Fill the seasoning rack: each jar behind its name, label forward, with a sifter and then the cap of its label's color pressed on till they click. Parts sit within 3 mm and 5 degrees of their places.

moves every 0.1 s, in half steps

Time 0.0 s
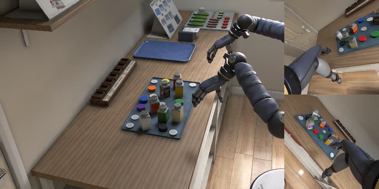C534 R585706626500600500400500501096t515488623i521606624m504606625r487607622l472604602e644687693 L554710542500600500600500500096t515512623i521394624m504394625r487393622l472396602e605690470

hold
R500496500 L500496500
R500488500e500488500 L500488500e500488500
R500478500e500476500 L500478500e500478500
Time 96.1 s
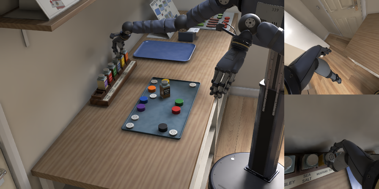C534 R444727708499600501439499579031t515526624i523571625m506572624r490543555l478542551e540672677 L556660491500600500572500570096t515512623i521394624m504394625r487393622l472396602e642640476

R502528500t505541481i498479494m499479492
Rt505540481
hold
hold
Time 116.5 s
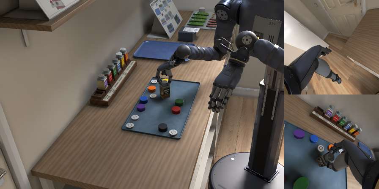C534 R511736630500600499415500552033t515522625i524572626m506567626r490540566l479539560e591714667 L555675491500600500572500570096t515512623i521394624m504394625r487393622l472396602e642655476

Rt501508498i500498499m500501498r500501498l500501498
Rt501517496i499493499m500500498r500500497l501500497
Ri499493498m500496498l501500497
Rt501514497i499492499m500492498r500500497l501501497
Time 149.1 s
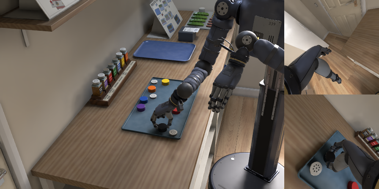C534 R504754558500600500401500513036t515523624i524575625m506574625r490540564l479539557e562717628 L555675491500600500572500570096t515512623i521394624m504394625r487393622l472396602e642655476

R500480500t502530490i498482496m500482494r500500497
R500468500i497482496r500500497l501500498
R500462500t503532489r500500497l500500498
R500462500
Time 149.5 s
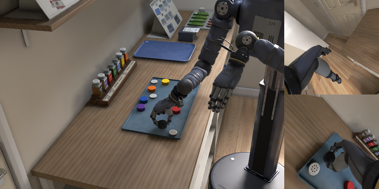C534 R504748557500600500401500513037t515522624i524574625m506574625r490540560l479540555e561717627 L555675491500600500572500570096t515512623i521394624m504394625r487393622l472396602e642655476

R500470502r500501497l500500498
R500484502
R500494500l500501498
hold
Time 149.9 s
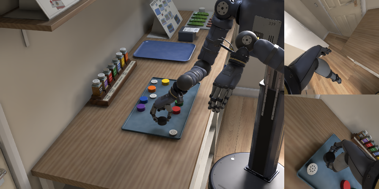C534 R504744558500600500401500513037t515522624i524574625m506574625r490541557l479540552e560716626 L555675491500600500572500570096t515512623i521394624m504394625r487393622l472396602e642655476

Rt504532489r499501499
R498500500
R488494510
R472488524r500501499l500501499e481492518
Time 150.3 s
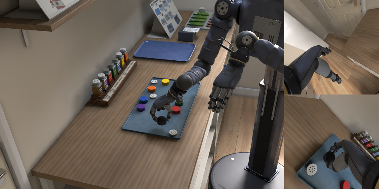C534 R503743558500600500401500513037t516522624i524574625m506574625r490542557l478541552e560716627 L555675491500600500572500570096t515512623i521394624m504394625r487393622l472396602e642655476

R456482537500504500500e473490521
R444478547500510500500e471488520
R433474555500514500500
R424470563500518500500
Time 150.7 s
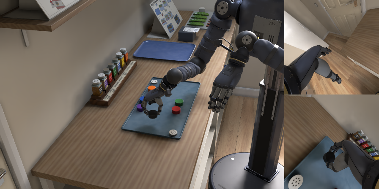C534 R491739568500600500402500519037t516522624i524574625m506574625r490542556l478542551e554713631 L555675491500600500572500570096t515512623i521394624m504394625r487393622l472396602e642655476

R421468566500518500500
R421468566500518500500
R421468566500518500500
R423468565500518500500
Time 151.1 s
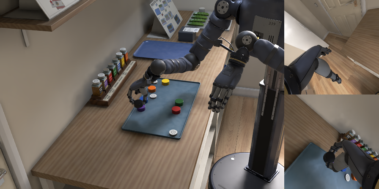C534 R474732582501600500406501533037t516522624i524574625m506574625r490542556l478542551e546709634 L555675491500600500572500570096t515512623i521394624m504394625r487393622l472396602e642655476

R423468565500516502500e456470514
R422468564500516502500e456468514
R421468566500518500500e457466508
R421470566500518500500
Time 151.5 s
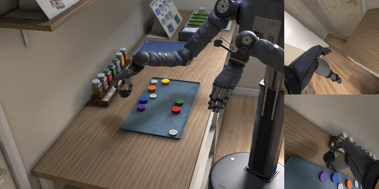C534 R457725597501600500411501545037t516522624i524574625m506574625r490542556l478542551e537702636 L555675491500600500572500570096t515512623i521394624m504394625r487393622l472396602e642655476

R421468566500518502500t503534488i498481496m499482494r500501500
R423468565500518502500t504538485i497479495m499479493
R423472565500518500500t504542481i497477493m499477491
R421476566500516500500t505544480i497476493m500477491
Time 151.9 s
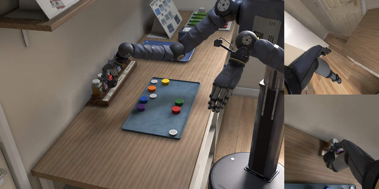C534 R439719611501600499417501556036t516522624i524574625m505573625r490543556l478542551e527693636 L555675491500600500572500570096t515512623i521394624m504394625r487393622l472396602e642655476

R422484564502512502500
R428494558502510502500
R440502550
R453506540
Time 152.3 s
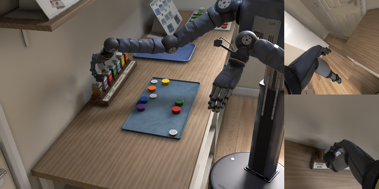C534 R424717624501600500422501562036t516523624i524574625m506573625r490543556l478542551e519681634 L555675491500600500572500570096t515512623i521394624m504394625r487393622l472396602e642655476

R468508526
R481506516
R489504508t504541483i497477494m500478492
R496500503500500502500t503534488i497482495m500482494r500501499
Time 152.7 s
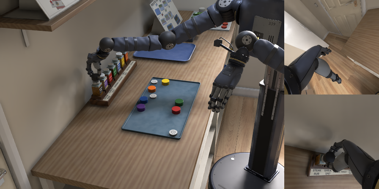C534 R418718628501600500422501562036t516523624i525574625m506573625r490543556l478542551e516676633 L555675491500600500572500570096t515512623i521394624m504394625r487393622l472396602e642655476

Rt502532489i497483496m500483494
Rm499483494
hold
R500506500
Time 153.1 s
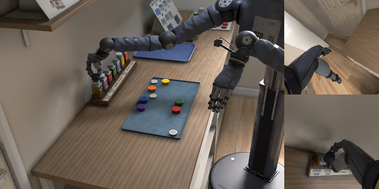C534 R418718628500600500422500562037t515522624i524574625m505574625r490544555l478542551e516677633 L555675491500600500572500570096t515512623i521394624m504394625r487393622l472396602e642655476

R500514500
R500516500
R500516500
R502520500
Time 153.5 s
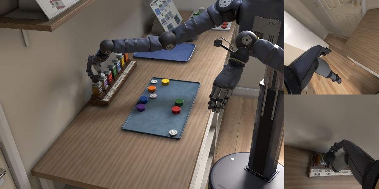C534 R418722628500600500422500562037t515522624i524574625m505574625r490544555l478542551e517677633 L555675491500600500572500570096t515512623i521394624m504394625r487393622l472396602e642655476

R502526500
R500530500
R500530500
R502524500
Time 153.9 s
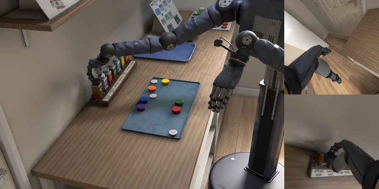C534 R418726628499600500422500562036t515522624i524574625m505573625r490544555l478542551e517677632 L556675491500600500572500570096t515512623i521394624m504394625r487393622l472396602e642655476

R502528500t503537486i498481495m500481493r500499500
Rt504540484i498478494m500479493
Rt505544480i498476493m500477491
Ri497476493
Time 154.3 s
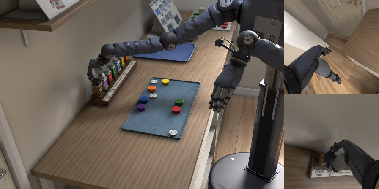C534 R418727628499600500422499562036t515522624i524573625m505573625r490543555l478542551e517677632 L556674491500600500572500570096t515512623i521394624m504394625r487393622l472396602e642655476

hold
Rt503535487i497482495m500483494
R500512500t501512498i500494499m500494499
R500500500t500499500i501501500m500501500
R500498500t500498500i501502500m500502500
